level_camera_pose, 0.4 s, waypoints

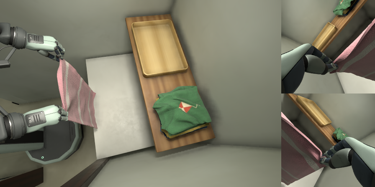R -219 479 83, 11 98 19, 93 -17 34, 0, tips 13 30 105, 15 42 105, 2 39 106, -11 38 103. L -267 482 300, 15 99 5, -96 16 -25, 0, tips 17 -29 106, 14 -42 105, 4 -39 104, -11 -38 103. Base. Camera 965, 9 94 32, 99 -10 0
R445620271511598519593483534000t500500500i500500500m500500500r500500500 L433621325515599505404516475000t500500500i500500500m500500500r500500500 B500500500

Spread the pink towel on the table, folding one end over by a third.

R445620271511598519592483534000t502523490i501487494m502493496 L434621325515599505404516475000t498477491i502512495m500504498
